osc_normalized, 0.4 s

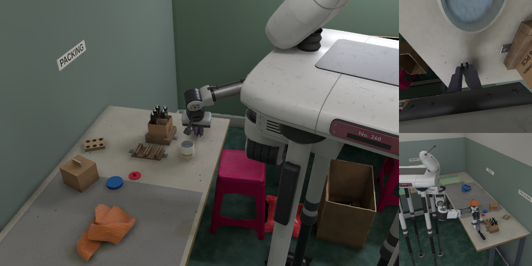R 635 -246 46, 16 -37 -92, 92 40 -1, 16. Base. Camera -57 791 915, 45 -68 -57, -84 -54 -2

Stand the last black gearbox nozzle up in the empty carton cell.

[0.018, 0.038, 0.366, 0.168, 0.100, 0.389, 1.00, 0.000, 0.000, 0.000]
